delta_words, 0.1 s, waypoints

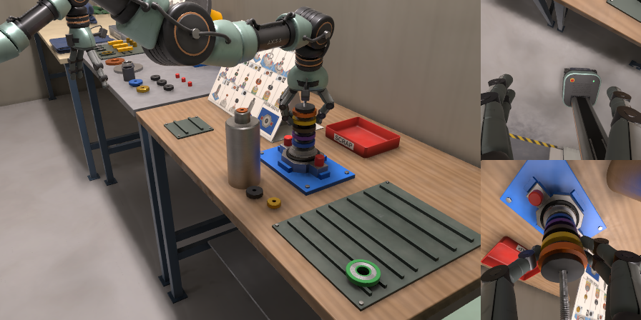R 144 411 960, 2 96 27, -99 -2 14, 49, tips 0 -33 145, 12 33 146, -12 34 147. L -446 370 1195, 0 100 0, 76 0 -64, 126, tips 0 75 145, 12 -74 147, -12 -74 147. Base. Camera 550, -1 48 88, 100 3 0

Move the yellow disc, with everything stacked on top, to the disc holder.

R right 0 close 15t500525492i500481495m500480495 L right 0 tipaway 0
